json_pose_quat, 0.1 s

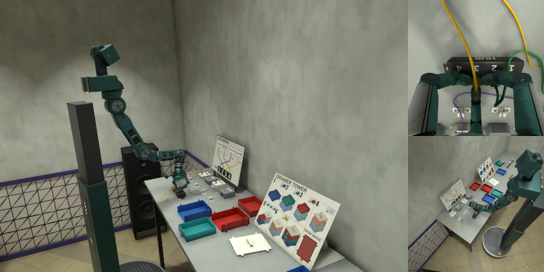R 424 -90 35, 3 -1 -100, 70 71 2, 15, tips 0 -18 136, 17 10 137, -8 5 133. Base. Camera -496 -1641 825, 58 78 -23, 79 -61 -6
{"arm": {"position": [0.424, -0.090, 0.035], "rotation": [0.016, 0.381, 0.924, 0.002], "gripper": 0.015, "thumb": [0.000, -0.018, 0.136], "index": [0.017, 0.010, 0.137], "middle": [-0.008, 0.005, 0.133]}, "base": [0.000, 0.000, 0.000]}

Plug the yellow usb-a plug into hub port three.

{"arm": {"position": [0.428, -0.090, 0.052], "rotation": [0.071, 0.380, 0.922, 0.010], "gripper": 0.030, "thumb": [0.000, -0.023, 0.137], "index": [0.024, 0.014, 0.137], "middle": [-0.018, 0.010, 0.136]}}
